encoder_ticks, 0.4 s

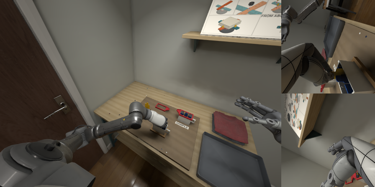R joints 6 34 17 119 -88 49 -121, 527 -239 1200, 19 98 12, 98 -18 -7, 104, tips 9 -10 133, 25 112 135, 7 113 135, -11 113 131. L joints 22 37 -39 130 48 -55 -50, 539 45 924, 61 -24 -76, 22 97 -13, 0, tips 17 -42 134, 18 -56 135, 7 -48 69, -11 -46 61. Torso joints 761. Base. Camera 133 33 1472, 72 31 -62, 39 -92 0
2117,2434,2243,3398,1048,2601,669,104,9,-10,133,25,112,135,7,113,135,-11,113,131,2295,2469,1600,3523,2594,1420,1479,0,17,-42,134,18,-56,135,7,-48,69,-11,-46,61,761,0,0,2048

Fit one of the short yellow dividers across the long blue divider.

2117,2434,2243,3398,1048,2601,669,104,9,-10,133,25,112,135,7,113,135,-11,113,131,2294,2471,1600,3522,2598,1425,1474,0,17,-40,134,18,-57,135,7,-48,69,-11,-47,61,761,0,0,2048
